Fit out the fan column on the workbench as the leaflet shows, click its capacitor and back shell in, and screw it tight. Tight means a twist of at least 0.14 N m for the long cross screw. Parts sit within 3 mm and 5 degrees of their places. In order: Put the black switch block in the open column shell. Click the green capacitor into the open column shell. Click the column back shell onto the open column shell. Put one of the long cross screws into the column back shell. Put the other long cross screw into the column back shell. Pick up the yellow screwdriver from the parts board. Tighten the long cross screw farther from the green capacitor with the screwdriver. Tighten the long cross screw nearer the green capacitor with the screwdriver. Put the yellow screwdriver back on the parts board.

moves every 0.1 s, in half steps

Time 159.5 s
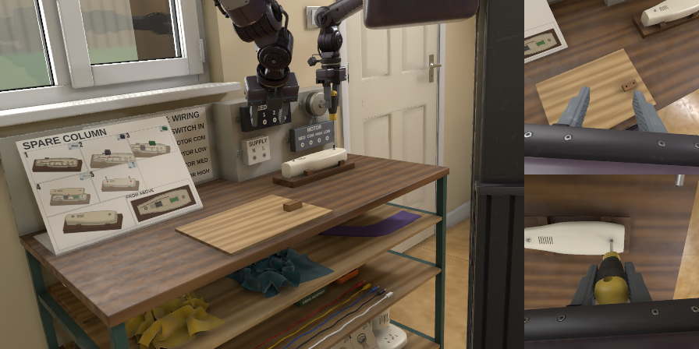C515 R558550653499600501573500568032e605454602 L501538523488575565598500518055e473443425

hold
hold
R501506496500506502500
R501506496500510502500
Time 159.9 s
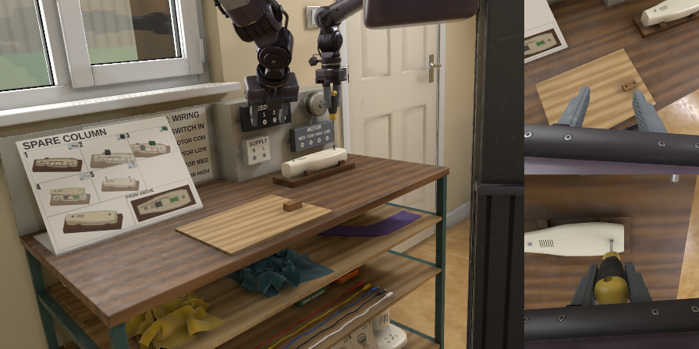C515 R558550653499600501576500565032e606454602 L501538523488575565598500518055e473443425

R501508496500512500500
R500510498500514500500
R502510498500514502500
R502510498500512502500
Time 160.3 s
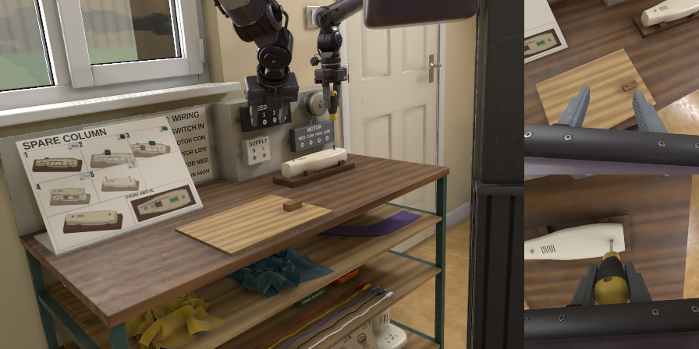C515 R558550653499600501581500558032e605455602 L501538523488575565598500518055e473443425

R502510498500512502500
R502510498500514502500
R501510496500514502500
R501510496500514500500
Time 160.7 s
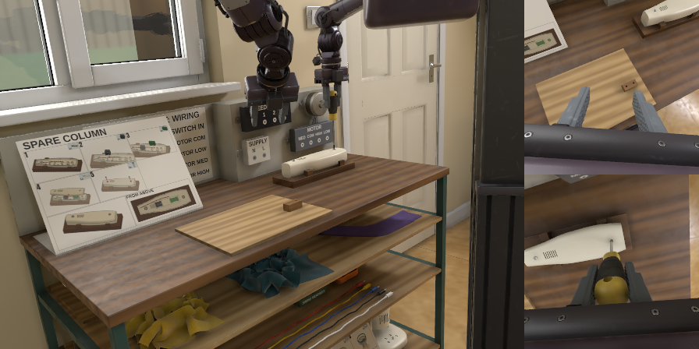C515 R558550653499600501586500551032e605455602 L501538523488575565598500518055e473443425

R502510498500514500500
R502510498500514502500
R501510496500514502500
R501510496500512502500
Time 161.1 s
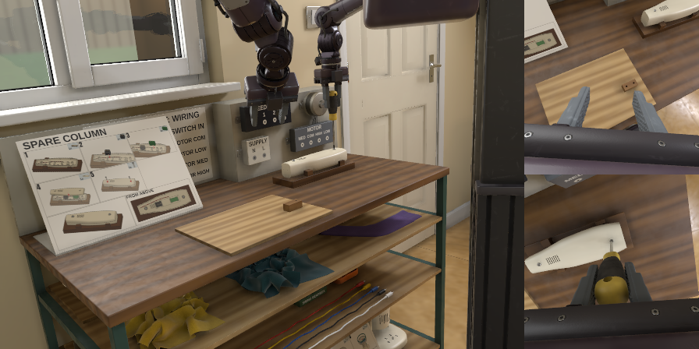C515 R558550653499600501591500542032e605455602 L501538523488575565598500518055e473443425

R502510498500514502500e495504503
R500510498500514500500e492506502
R500510498500516500500e496508499
R502498498500498500500e502504498
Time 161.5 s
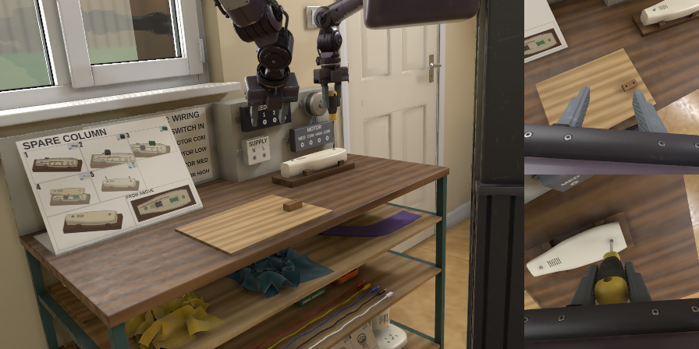C515 R558550653500600502593500536032e605454602 L501538523488575565598500518055e473443425

hold
hold
hold
hold
